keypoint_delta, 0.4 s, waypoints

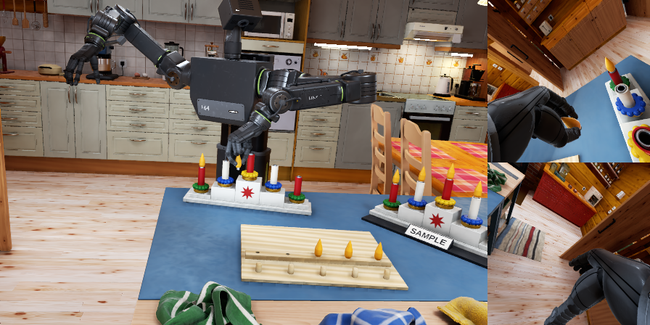R -481 144 1354, 0 100 0, -42 0 -91, 81, tips 13 -10 103, 18 89 104, 3 90 105, -11 90 102, -24 88 86. L 5 319 1175, 0 100 -1, 95 0 31, 10, tips 13 -26 104, 20 -48 106, 5 -49 105, -8 -36 47, -18 -35 42. Base. Camera 480, 2 26 96, 100 -7 0

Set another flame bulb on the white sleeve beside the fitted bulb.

R500500500500501500500500500 L467490578491500496508500512t501488496i498507498m500506497r500501501l501501501 B500500500
